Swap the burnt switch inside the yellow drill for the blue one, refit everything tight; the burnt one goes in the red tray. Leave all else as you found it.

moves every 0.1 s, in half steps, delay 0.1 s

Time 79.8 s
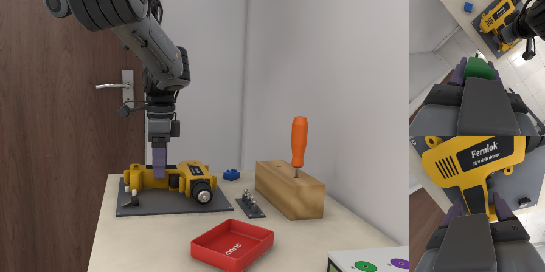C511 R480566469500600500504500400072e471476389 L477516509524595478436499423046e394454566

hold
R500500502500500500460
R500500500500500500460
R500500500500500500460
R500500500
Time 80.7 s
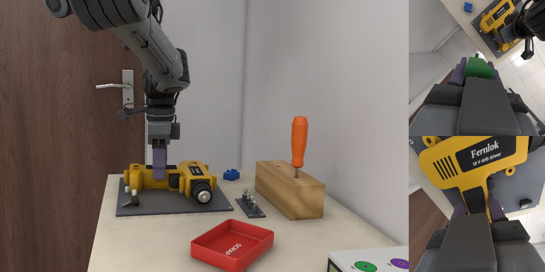C511 R480566469500600500504500400050e471476389 L477516509524595478436499423046e394454566

R500500502500498500490
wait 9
R500488502
R500474502
R500456500
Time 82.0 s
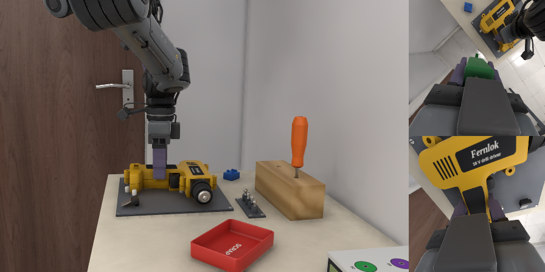C511 R480565469500600500505500400050e471476389 L477516509524595478436499423046e394454566

R502444489500496500500
R504452461500478500500
R505468430500458498500
R506484406500444498500e520478426
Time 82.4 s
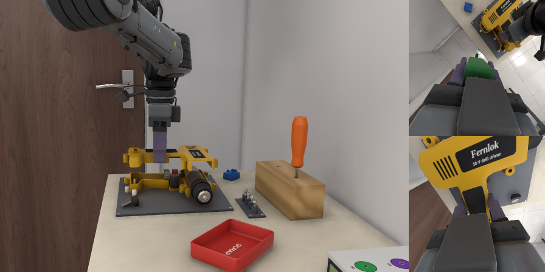C511 R480555466500600500512501401050e465476384 L477516510524595478436499423046e394454566

R507496397498438500500e543468416
R509500395498438500500
R506500393500438500500
R504500394500436502500
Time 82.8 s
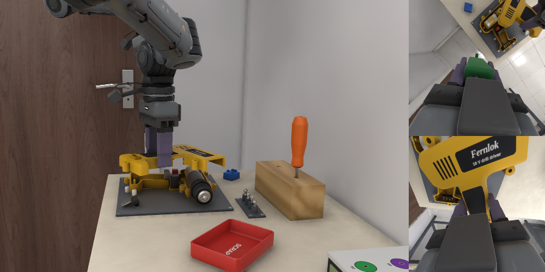C511 R482553444500600500554500416050e473469366 L477516510524594478436499423046e394454566

R506500393500436500500
R507500395500436500500
R506500393500436500500
R507500395500436500500
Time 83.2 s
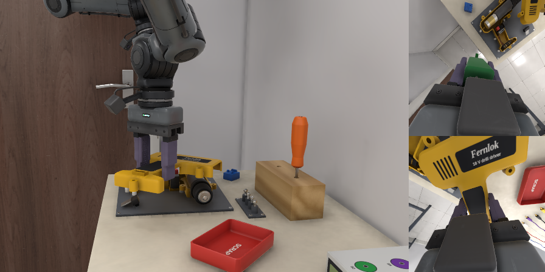C511 R483553420500600500588500452050e481454347 L477516510524595478436499423046e394454566

R505504398500438500500
R504520416500448500500
R504540439500462500500
R503556469500478500500e505508507
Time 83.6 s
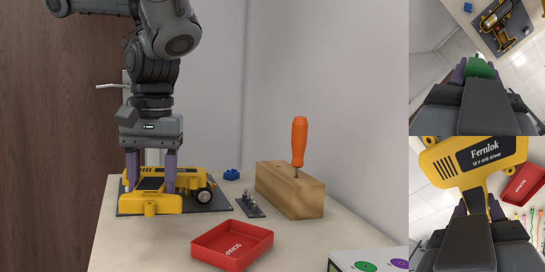C511 R484555399500600500600500495050e482440334 L477516509524594478436499423046e394454566

R502560489
R500554500
R498546500
R500534500
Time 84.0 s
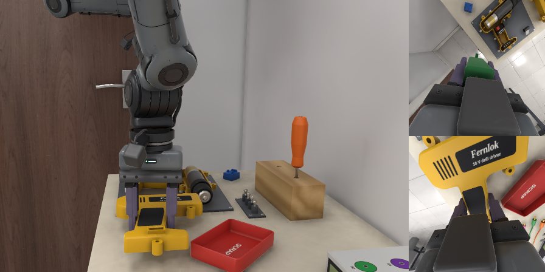C511 R485567395500600500600500504050e483444338 L477516510524595478436499423046e395454566

R500524500
R500512500
hold
hold
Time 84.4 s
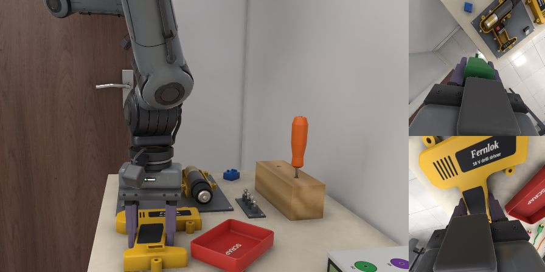C511 R485573394500600500600500504050e482447340 L477516510524595478436499423046e395454566

hold
R501500504502500500523
hold
hold
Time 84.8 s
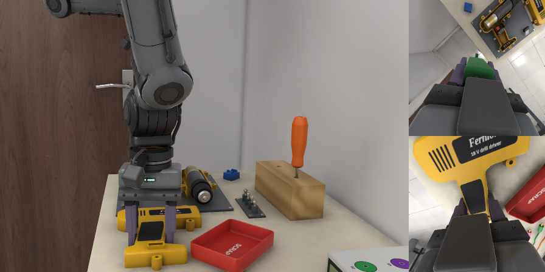C511 R485573394500600500600500504049e482447340 L477516509524595478436499423046e394454566

hold
hold
hold
R500496500
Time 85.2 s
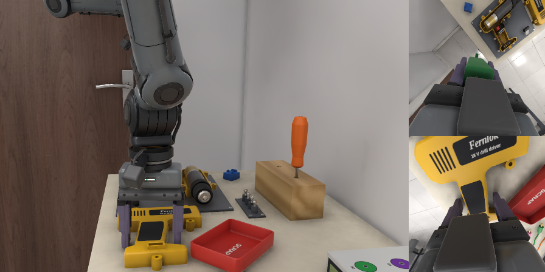C511 R485573394500600500600500504072e482447340 L477516509524595478436499423046e394454566

R500474500
R500450500
R500438502
R502440512500502500460
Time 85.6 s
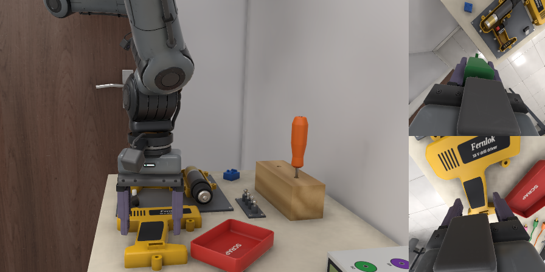C511 R484566395500600500600500504072e482443337 L477516509524594478436499423046e394454566

R503446532500516500460
R505456554500534500460
R507474578500550500463e512538535
R510492596500560500500
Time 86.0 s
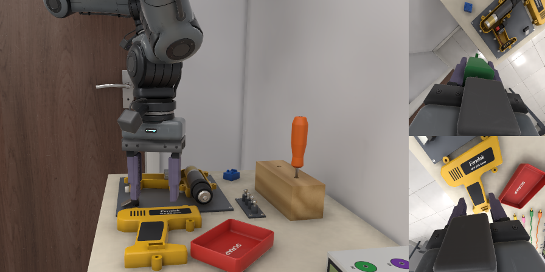C511 R485555403500600500599500486047e482441336 L477516509524595478436499423046e394454566

R513498601500562500500
R509500600500562502500
R509500600500562502500
R511500602498562500500
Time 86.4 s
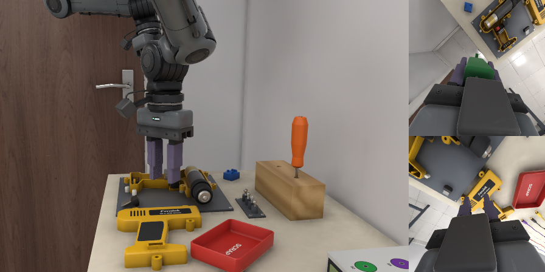C511 R488554425500600501582500443031e483455349 L477516509524595478436499423046e395454566

R511500602498562500500
R509500602500564500500
R510500598500562500500e471544592
R510504596500560500500e476534589
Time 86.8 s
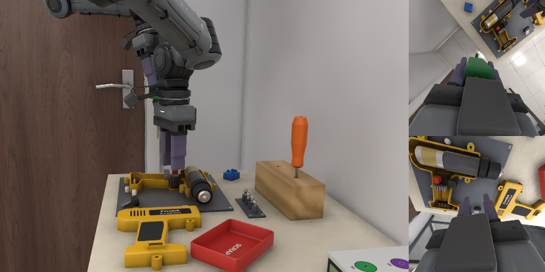C511 R490554447500600500547500412031e477469369 L477516509524595478436499423046e395454566

R509522576500546498500
R504536548500530498500
R503526520500514500500
hold
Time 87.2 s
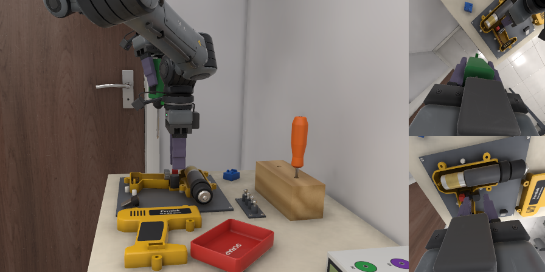C511 R491559461500600499518499402031e475474384 L477516510524595478436499423046e394454566

hold
hold
hold
hold
R500514500502502498500
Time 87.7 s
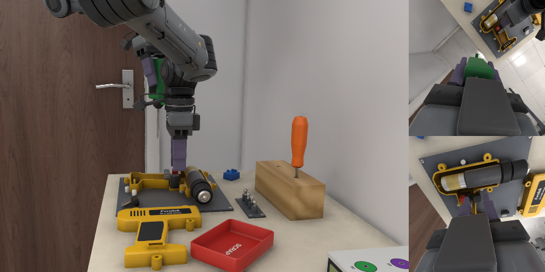C511 R491560462500600500518500402031e475474385 L477516509524595478436499423046e394454566

R500528500
R500530500
R500522502
R498512500
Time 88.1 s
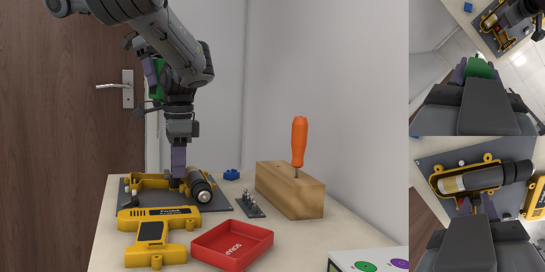C511 R491564462501600500517500401031e477474384 L477516509524595478436499423046e394454566

hold
hold
R500500500500500500469
hold
hold
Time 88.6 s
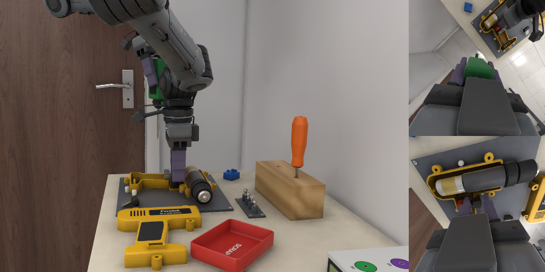C511 R491566462501600500517500401031e477474385 L477516510524595478436499423046e394454566

hold
hold
hold
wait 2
R500472500
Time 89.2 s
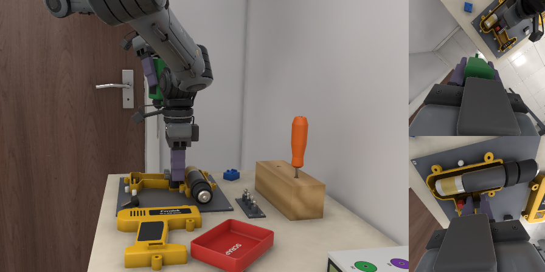C511 R491566462501600500517500401018e477474385 L477516509524595478436499423046e394454566

R499444494
R495444468e473500470
R490462439
R486492419
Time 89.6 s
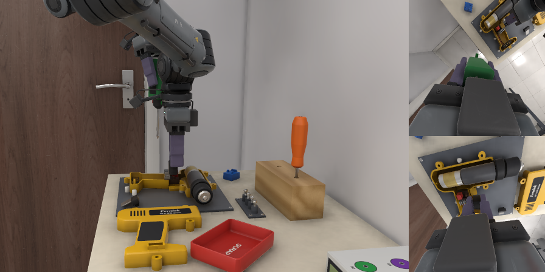C511 R490556457501600501517501401018e473474381 L477516510524595478436499423046e394454566

R484518419
R490544451
R497558482
R500548500500498500500
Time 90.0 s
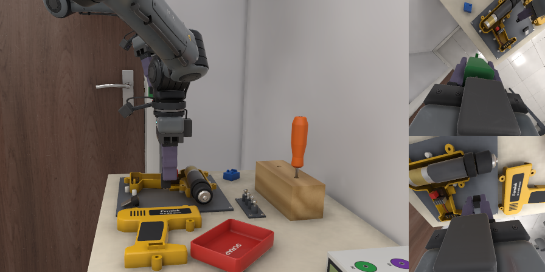C511 R488562444500600500517500401018e473470367 L477516509524595478436499423046e394454566

R502532500
R502516498
hold
R500500502
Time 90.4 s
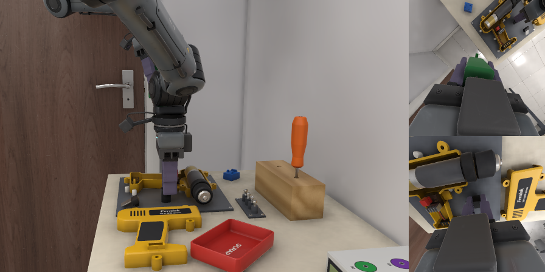C511 R488568444500600500518500402018e475469369 L477516509524595478436499423046e394454566

hold
R500500500500500500513
hold
hold
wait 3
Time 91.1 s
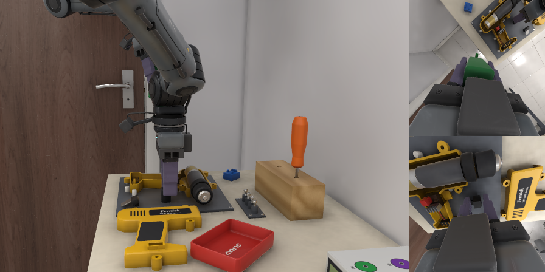C511 R488568444500600500518500402031e475470369 L477516509524595478436499423046e394454566

R500496502
R500476502
R500454502500500500509e492498491
R497446509
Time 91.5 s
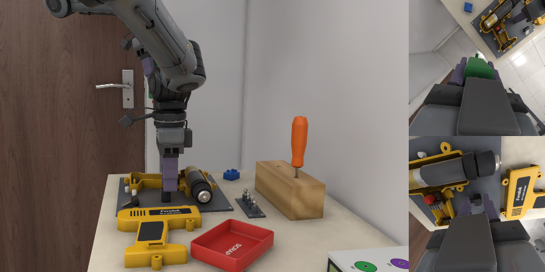C511 R488564444500600500518500402031e474470368 L477516510524595478436499423046e394454566

R494450523
R487466553
R480484576
R478496589e496524576
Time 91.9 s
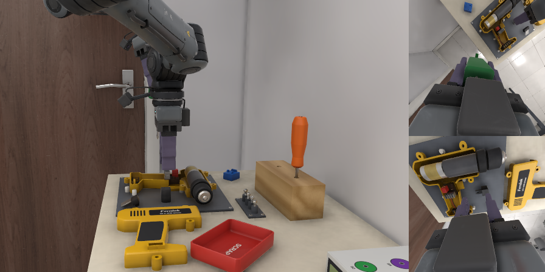C511 R486555452501600500518500402040e470472372 L477516509524595478436499423046e394454566

R479506583e508516572
R486526559e521506551
R491540532e529500530
R498530511
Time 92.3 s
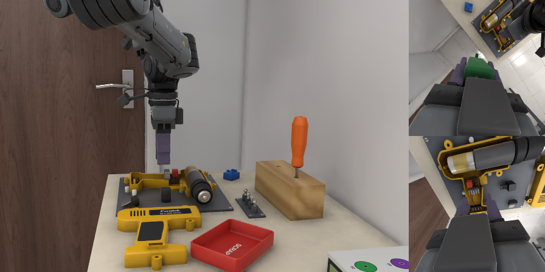C511 R482559467500600500518500402040e472475386 L477516510524595478436499423046e394454566

hold
R500502500
hold
hold
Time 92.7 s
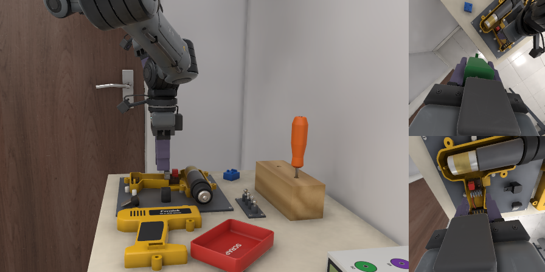C511 R482561468500600500518500402040e474475388 L477516509524595478436499423046e395454566

hold
R500512500
R498524500500502502500
R500526500
R500522502
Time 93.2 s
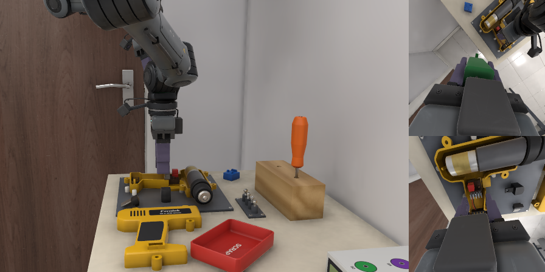C511 R482564468500600500517500401040e475475389 L477516510524595478436499423046e395454566

R500514500
hold
hold
R500500500500500500460
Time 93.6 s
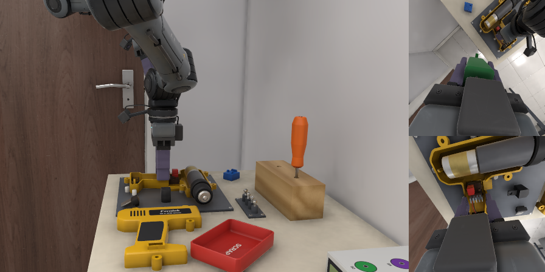C511 R482567468500600500517500401040e476475390 L477516509524595478436499423046e395454566

hold
hold
hold
hold
hold
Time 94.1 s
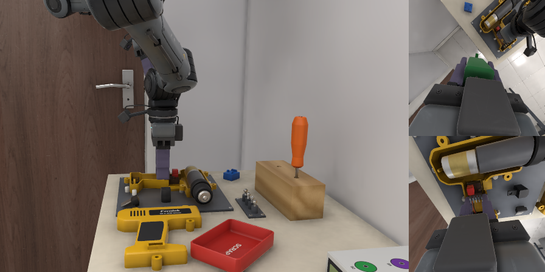C511 R482567468500600500517500401026e476475390 L477516509524595478436499423046e395454566

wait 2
R500472500
R502446502500498500500
R509446505500486500500
R518458509500472498500
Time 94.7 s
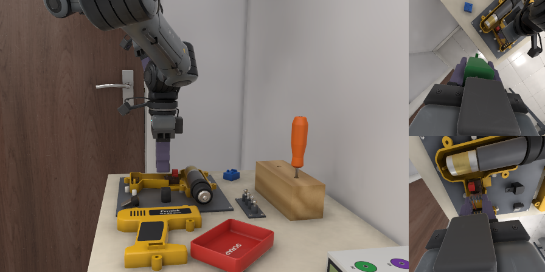C511 R482561468500600501518501402025e473475388 L477516509524595478436499423046e395454566

R525472514500450498500e526496524
R527486514500434500500e548490531
R529494515498428500500
R529498515498426500500
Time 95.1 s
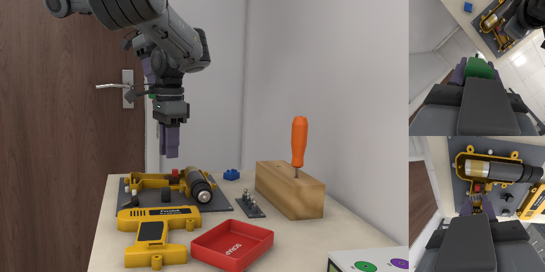C511 R486555471500600501551500414025e478475392 L477516510524595478436499423046e394454566

R529500517500426502500
R531500517500426502500
R531500517500426500500
R531500517500426500500
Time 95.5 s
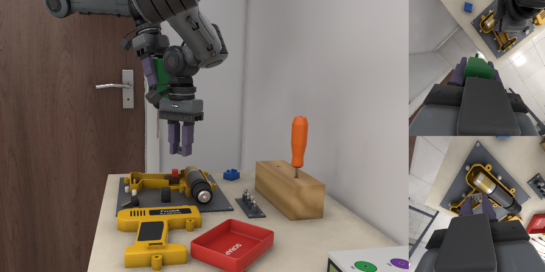C511 R493554474500600500589500455025e490471398 L477516509524595478436499423046e394454566

R531500517500426500500
R531498517500426500500e552468530
R531498517500428500500
R533500517500428500500
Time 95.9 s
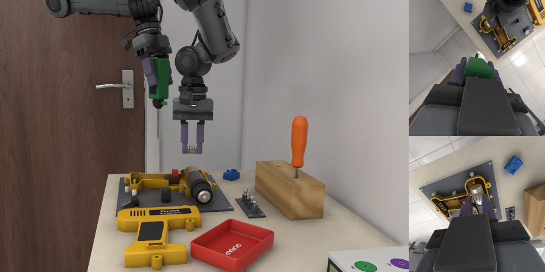C511 R500554478500600500600500510025e502464405 L477516509524595478436499423046e394454566

R531500517500426500500
R531500517500426500500
R531500517500426500500
R531500517500426500500
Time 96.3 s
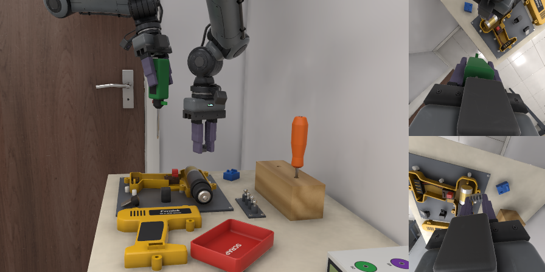C511 R507554482500600500579500561025e510458412 L477516509524595478436499423046e394454566

R531498517500426500500
R531498517500426500500
R531500517500426500500
R531500517500426500500
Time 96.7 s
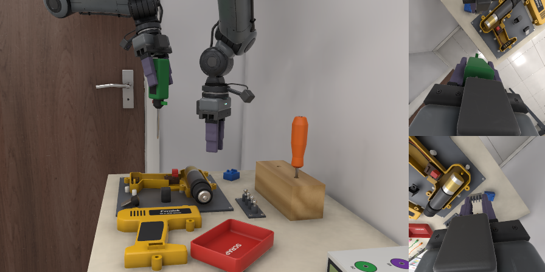C511 R514554485500600500534500594025e515451419 L477516509524595478436499423046e394454566

R531500517500426500500
R531500517500424500500
R529500517500426500500
R527502516500426500500
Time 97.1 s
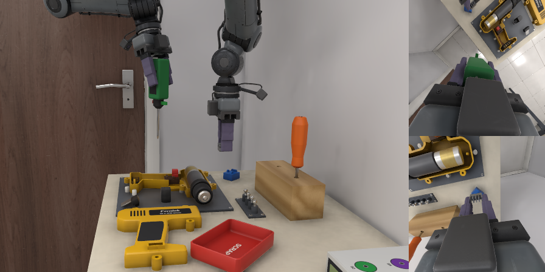C511 R521555489500600499478501597025e518444427 L477516509524595478436499423046e394454566

R524508512500426500500
R522514512500430500500
R518532511502456500500
R514546510e453530534
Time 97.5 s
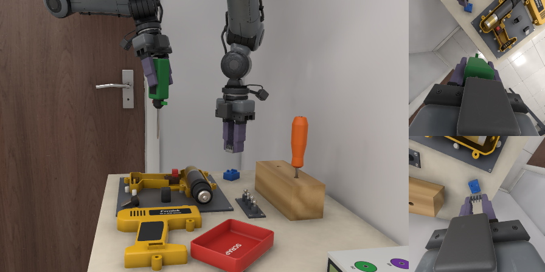C511 R526556492500600499430501571025e517440436 L477516509524595478436499423046e395454566

R507534503500498500500e459528523
Re485510509
hold
R502500500
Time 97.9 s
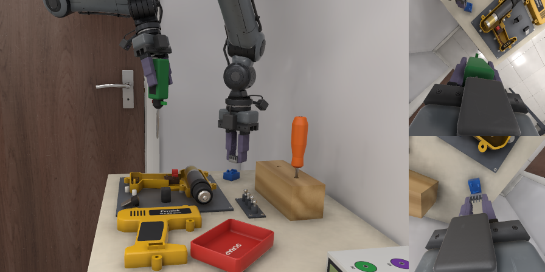C511 R528563493500600500425500566025e510444441 L477516510524595478436499423046e394454566

hold
hold
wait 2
Re496514490
Re491522483
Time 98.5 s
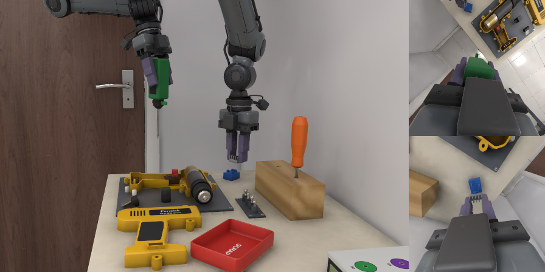C511 R528563493500600500425500566025e510444440 L477516509524595478436499423046e394454566

Re491522483
R500500500e491520483
Re489522484
Re489522482
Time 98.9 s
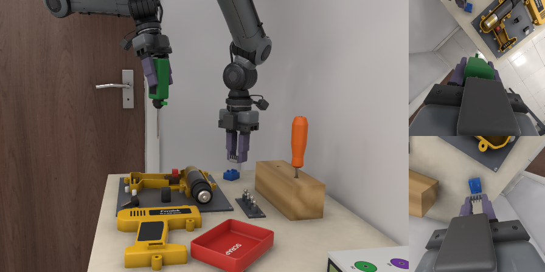C511 R528563493500600500425500566025e508449437 L477516510524595478436499423046e394454566

Re488522480
Re486524480
Re483524481
Re481524481
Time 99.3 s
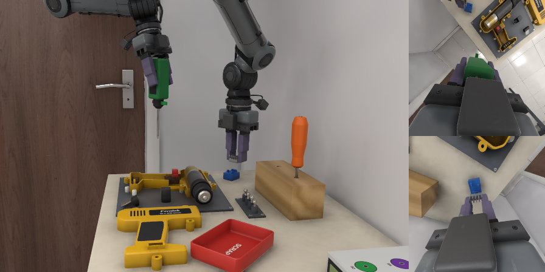C511 R528563493500600500425500566025e505454433 L477516509524595478436499423046e394454566

Re479524481
Re477526482
Re475526482
R500508500e477518494
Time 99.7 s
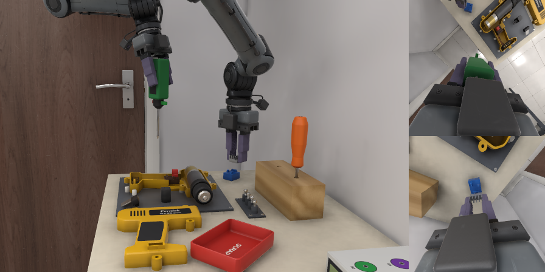C511 R528563493500600500425500566025e501459429 L477516509524595478436499423046e394454566

R500526502e486504513
R500534502500502500500
R500524502
R502512500
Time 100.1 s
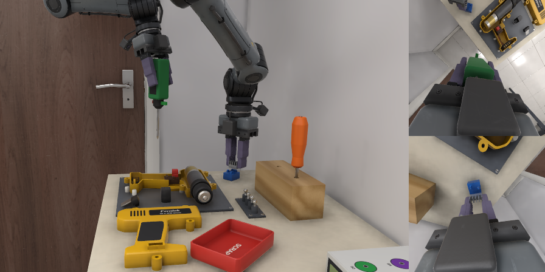C511 R528568493500600500425500567025e497461431 L477516510524595478436499423046e394454566

R500506500
R500502500
hold
hold
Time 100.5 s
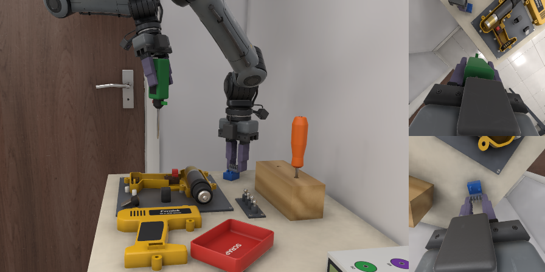C511 R528569493500600500426500567025e497460433 L477516509524595478436499423046e395454566

R500502500500500500515
hold
hold
hold
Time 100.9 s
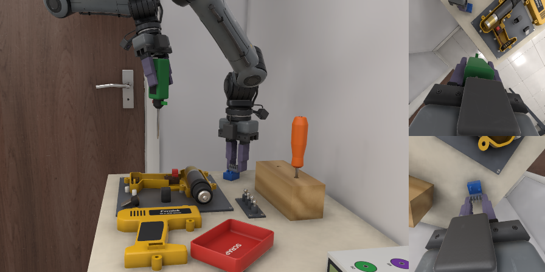C511 R528569493500600500426500567025e497460433 L477516510524595478436499423046e394454566

hold
hold
R498486502
R498462502
